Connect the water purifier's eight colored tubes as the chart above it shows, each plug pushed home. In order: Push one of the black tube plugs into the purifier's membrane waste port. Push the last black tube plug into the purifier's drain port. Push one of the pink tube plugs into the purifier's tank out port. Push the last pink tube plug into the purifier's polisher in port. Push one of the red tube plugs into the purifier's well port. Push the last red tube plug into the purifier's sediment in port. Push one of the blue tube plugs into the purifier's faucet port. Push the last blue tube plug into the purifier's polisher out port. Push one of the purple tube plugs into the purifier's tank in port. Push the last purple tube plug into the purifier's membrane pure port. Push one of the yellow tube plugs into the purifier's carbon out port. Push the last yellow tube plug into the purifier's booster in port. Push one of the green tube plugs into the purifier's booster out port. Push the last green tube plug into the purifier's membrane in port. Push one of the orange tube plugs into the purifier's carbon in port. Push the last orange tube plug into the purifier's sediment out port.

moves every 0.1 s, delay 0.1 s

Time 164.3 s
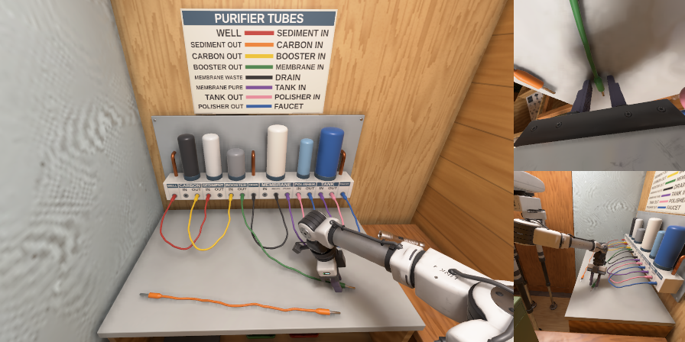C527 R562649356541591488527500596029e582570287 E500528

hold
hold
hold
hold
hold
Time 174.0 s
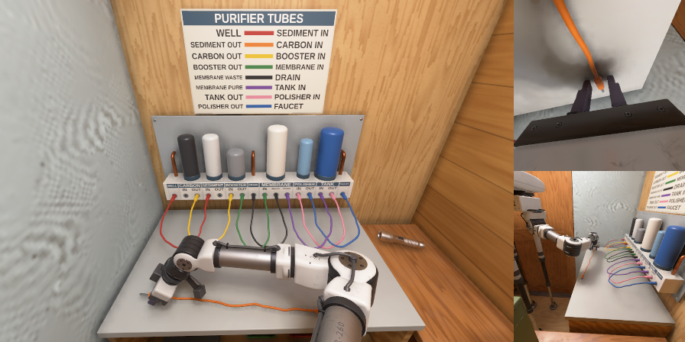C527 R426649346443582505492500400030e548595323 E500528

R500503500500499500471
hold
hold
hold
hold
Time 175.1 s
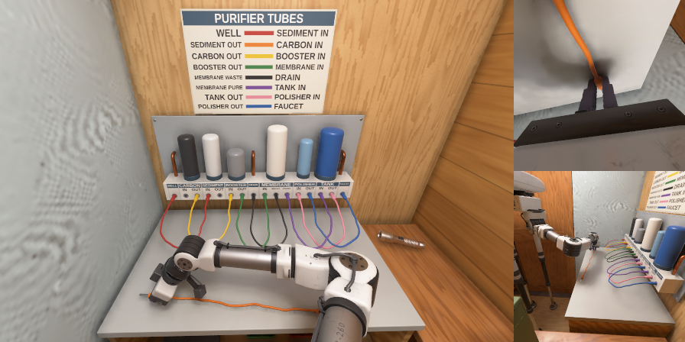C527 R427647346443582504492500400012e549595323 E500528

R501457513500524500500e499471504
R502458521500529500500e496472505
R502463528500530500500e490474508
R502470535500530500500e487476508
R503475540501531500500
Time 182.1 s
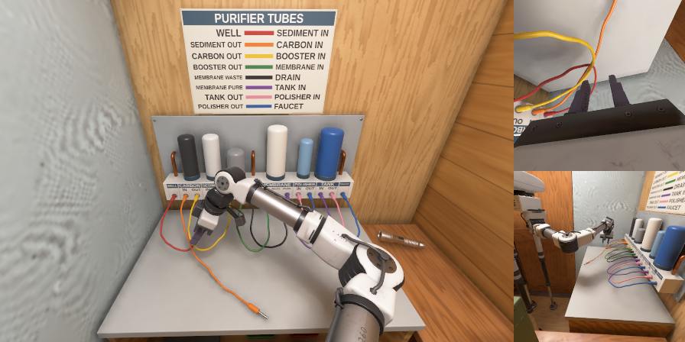C527 R454617371449586497507501400035e555587320 E500528

R516505480500469498500e498505501
R517505481500469498500e497503502
R516506481500469498500e495503503
R516507481501469498500e497501502
R516507481501469499500e496500503
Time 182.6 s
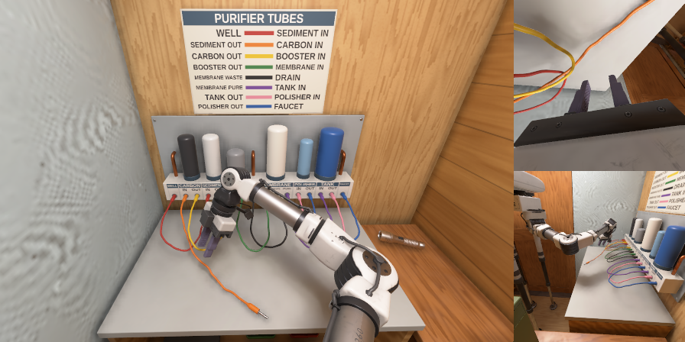C527 R463620360461587471561500420035e553590320 E500528

R517508482501470499500e496499503
R517508482501470498500e500488501
R516509482501469498500e501478501
R516509482501469499500e502469501
R516510483501469499500e502469499
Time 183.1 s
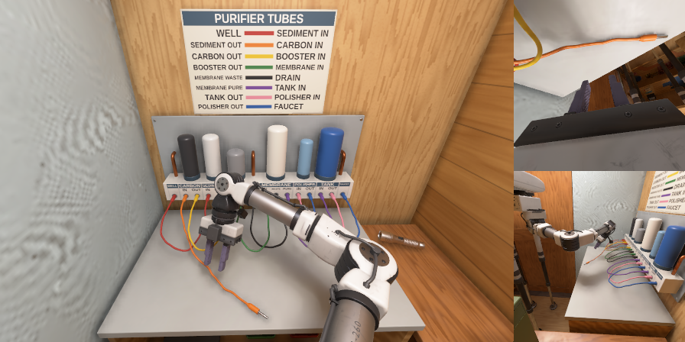C527 R472625351484589457594500466035e553586321 E500528

R517511484502470500500e500471499
R516512484501469500500e498480500
R516512484501469500500e500481498
R515512484502469500500e499486499
R515512484502470500500e499483498
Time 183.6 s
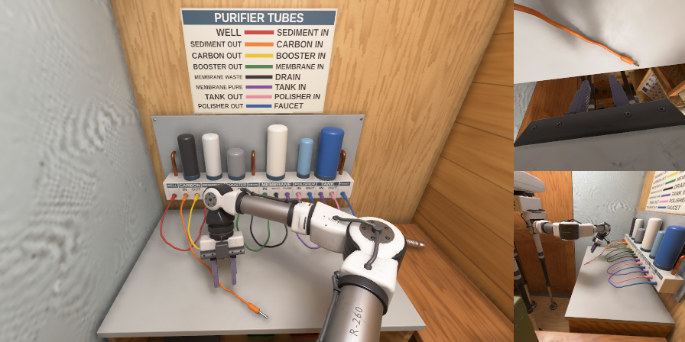C527 R480630342510590457597500523035e553572321 E500528

R514513485501471500500e501484497
R513511487501480500500e503490496
R510509489500489500500
R506505493
R503502497
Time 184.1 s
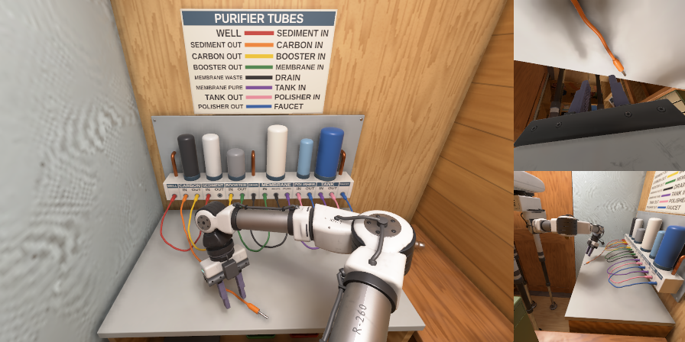C527 R487637335525590465582500557035e554566319 E500528

hold
R500500500
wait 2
R511500505504502503503
R522501510506503504500
R524500510505503504500e522496480
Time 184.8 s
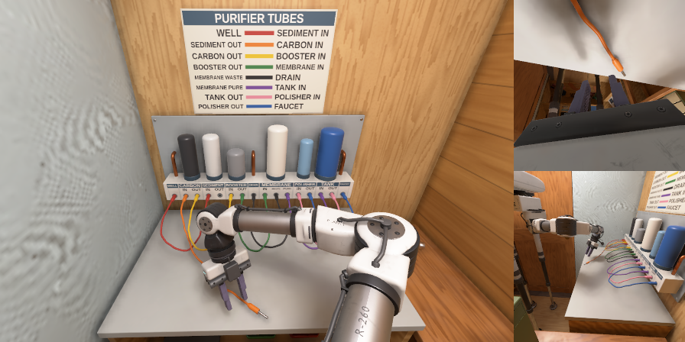C527 R489637335523592467583500556035e557567317 E500528

R519500508503501502500e514495486
R512500504e508498492
R505500502501500500500
hold
hold
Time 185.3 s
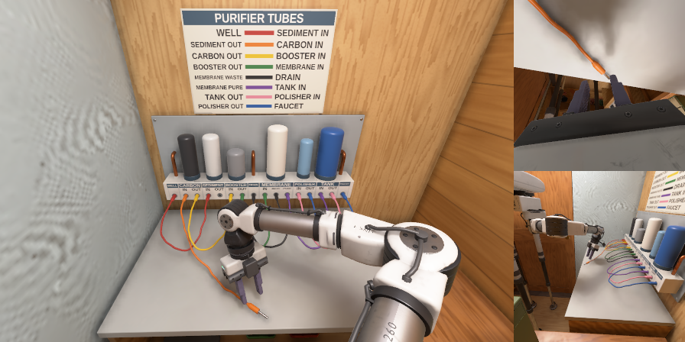C527 R497637339519594471584500554038e564566310 E500528

hold
R500508500
R501517499
R501524499
R501526500500499500500
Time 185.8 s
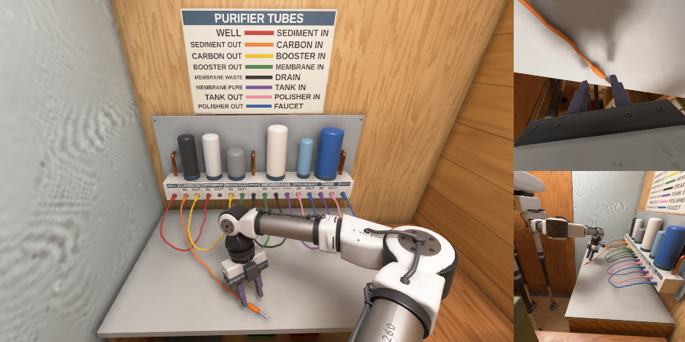C527 R498641339519594472584500554038e564568311 E500528

R501522500e500510502
R500516500e499506502
R500508500e499502501
hold
R500503500500500500462
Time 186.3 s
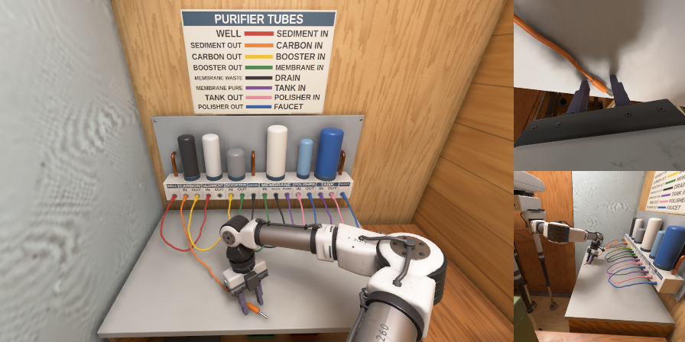C527 R498649339519594472584500555038e564572312 E500528

hold
hold
hold
hold
hold
hold
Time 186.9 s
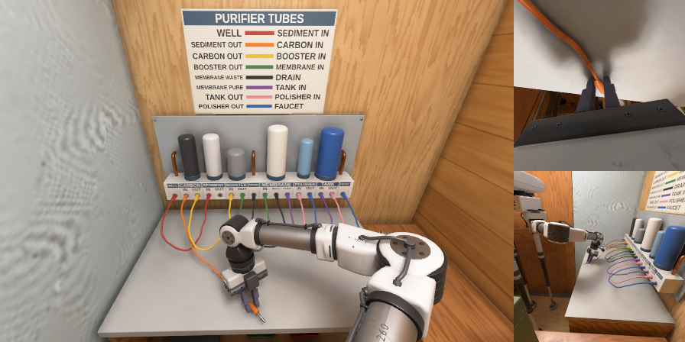C527 R497649339518594472584500555013e564572312 E500528

hold
hold
hold
hold
R501492503500502499500
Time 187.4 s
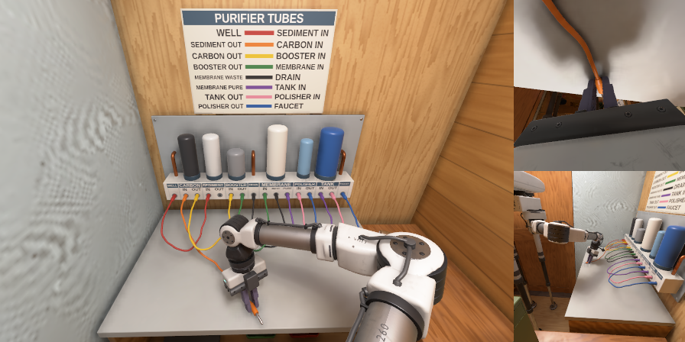C527 R497649339518594472584500555013e564572312 E500528

R499481505500505499500
R495476508500514500500
R493478510499524500500e500491499
R493482513499529500500e500492499
R492485514500530500500e500494499
